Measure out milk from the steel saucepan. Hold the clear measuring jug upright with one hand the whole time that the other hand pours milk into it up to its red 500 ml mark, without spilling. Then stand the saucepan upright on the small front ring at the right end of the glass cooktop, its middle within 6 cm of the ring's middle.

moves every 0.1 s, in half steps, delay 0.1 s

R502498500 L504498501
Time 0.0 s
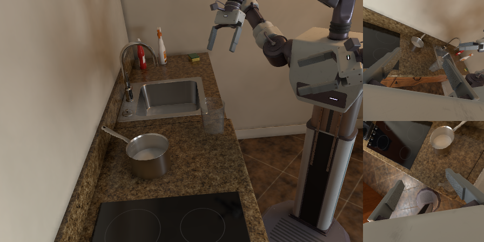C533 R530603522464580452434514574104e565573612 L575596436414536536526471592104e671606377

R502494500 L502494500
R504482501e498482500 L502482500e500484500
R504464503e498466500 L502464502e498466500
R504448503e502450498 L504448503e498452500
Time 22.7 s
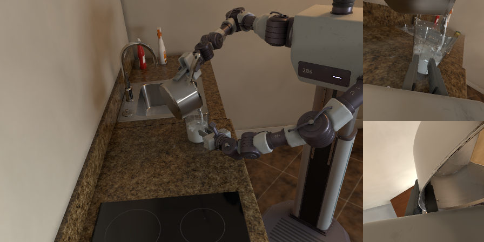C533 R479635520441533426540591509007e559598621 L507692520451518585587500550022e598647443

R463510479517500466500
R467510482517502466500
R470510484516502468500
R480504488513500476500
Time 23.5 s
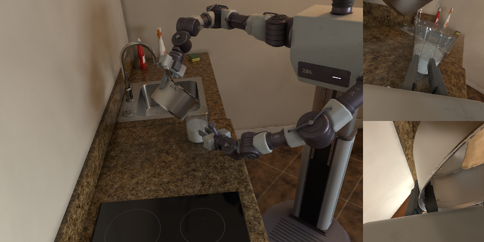C533 R469640514458564435568569524007e538592610 L506692520451518585587500550022e599647443

R504494501500500498500
hold
hold
hold
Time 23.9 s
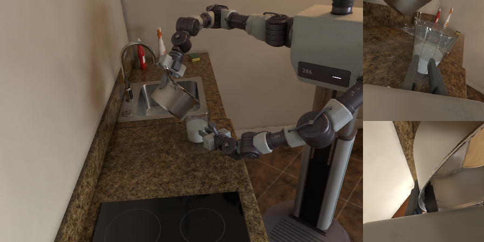C533 R469640514458564435568569524007e538592609 L507692520451518585587500550022e599647443

hold
hold
hold
hold
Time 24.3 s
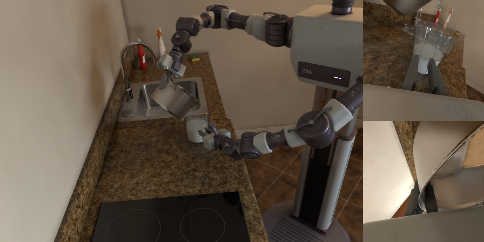C533 R469640514458564435568569524007e538592609 L507692520451518585587500550022e599647443

hold
hold
hold
hold
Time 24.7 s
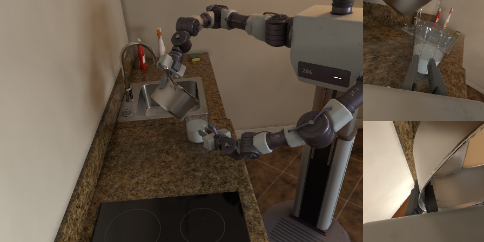C533 R469640514458564435568569524007e538592609 L506692520451518585587500550022e599647443

hold
hold
hold
hold
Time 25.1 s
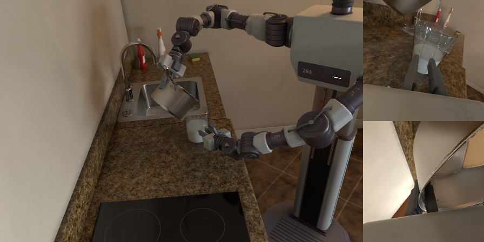C533 R469640514458564435568569524007e538592609 L506692520451518585587500550022e599647443

hold
hold
hold
hold
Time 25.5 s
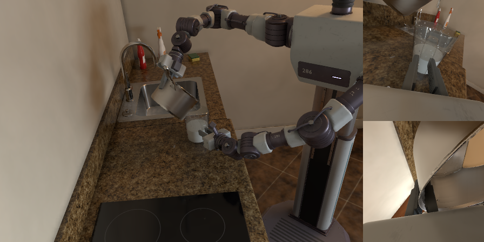C533 R469640514458564435568569524007e538592609 L507692520451518585587500550022e599647443

hold
hold
hold
hold
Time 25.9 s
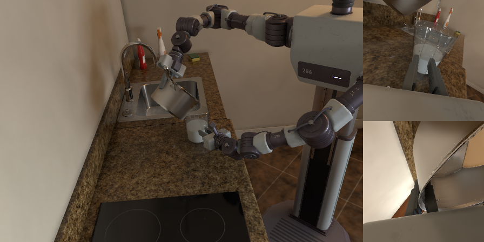C533 R469640514458564435568569524007e538592609 L506692520451518585587500550022e599647443

hold
hold
hold
hold
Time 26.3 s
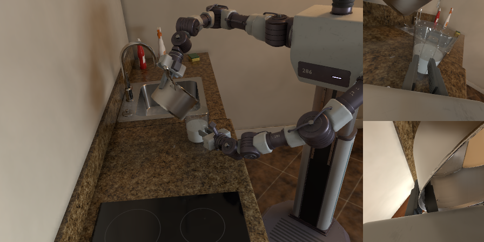C533 R469640514458564435568569524007e538592609 L507692520451518585587500550022e599647443

R505496495500502498500 L506498501500500502530
R507496485501504496500
R506500467503506494500
R506502448503510493500 L504494499
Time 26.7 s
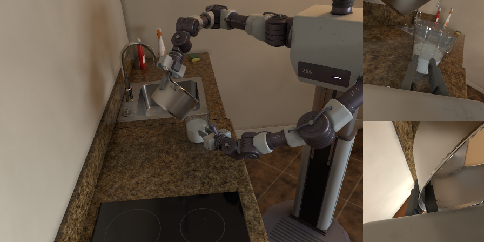C533 R469640513458564436569569524007e537592608 L507692520451518585587500550028e599647443

R506508426506514489500 L508494491
R507512412507518485500 L514492480
R507512398507520483500 L523490464
R508512394506522481500 L532486451
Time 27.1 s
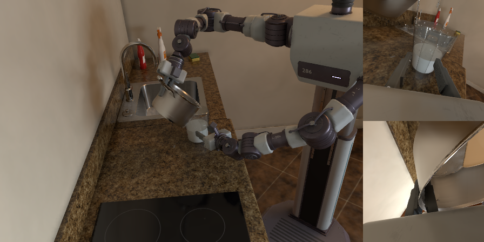C533 R469643498457570444576562519007e520593592 L508692518451518585587500550052e601648438

R510512392506522481500 L538486440
R510514394506522481500 L540484438
R510514394504524480500 L540484438
R509516396504524478500 L540484440
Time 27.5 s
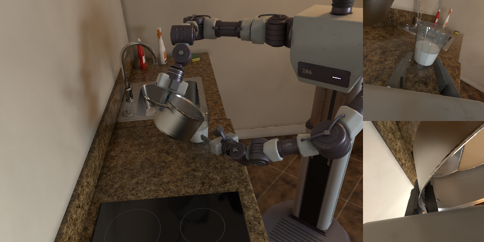C533 R469646479458577452585552510007e509594572 L513690507451518585587501550052e606647428

R515526401502522478500e473482375 L531486453e516494468
R520538406502522476500e483486383 L522490470e514498480
R525550413501520476500e494504391 L512494488
R528560418501518472500e496522391
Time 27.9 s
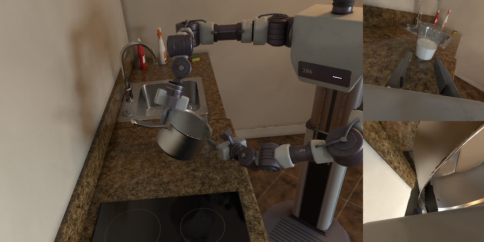C533 R471654456463584461592538495007e502592541 L519688497451518585587500550052e612647419

R530566418499518471500e502528401
R532568418499520471500e510534402
R536570419499520473500e517536401
R536566419497518473500e523538409
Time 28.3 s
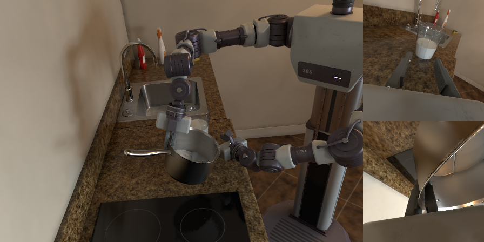C533 R476668440474590465596521482007e504599521 L519688497451518585587500550052e612647419

R537570422497518473500e530542408
R537568422495518473500e535542411
R538568430495518475500e538542416 Le495500505
R533558435492516476500e543536421
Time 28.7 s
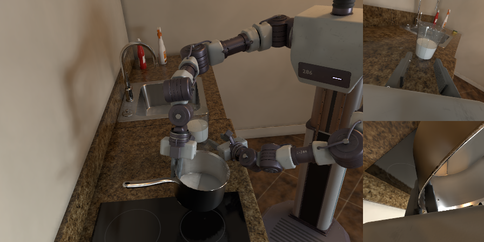C533 R482684424485593466595504469007e510607504 L519688497451518585587500550052e612648418

R528548450494512480500e541530434
R522544468496508487500e534528451 Le495498507
R514532482498506491500e529522465
R510524488497504493500e521516473 Le494490509
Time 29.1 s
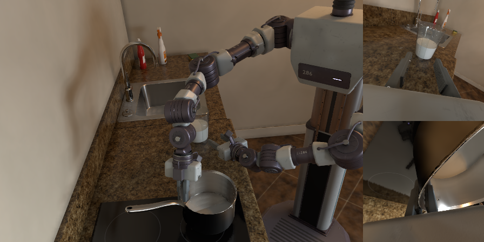C533 R486694414492593464592493461007e516612493 L519687497451517585587500550052e612647418

R508528500e520520479
R506526499e517516483 Le496490511
R507524505e517514487
R508512501e514510488 Le498492512
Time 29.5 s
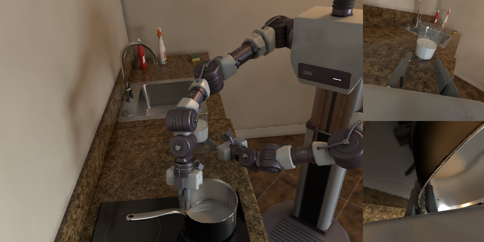C533 R486701413493593464591492460007e519616491 L519688497451518585587500550052e612647418

R507506503e512506492
Re510502490 Le495494507
Re510502488 Le495494505
Re512500488 Le494486509
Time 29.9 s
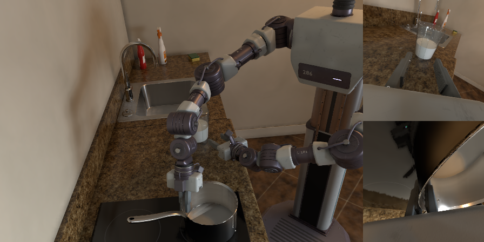C533 R487703413494592462591490460007e518617491 L519688497451518585587500550052e612648418

Re512502488 Le496488511
Re512502490 Le496488511
hold
hold
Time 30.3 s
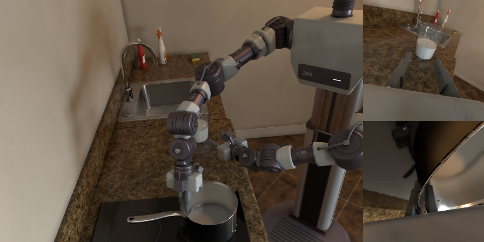C533 R486703412494593463591490461007e518616491 L519688497451518585587500550052e612648418

R506492503501500496500
hold
hold
hold
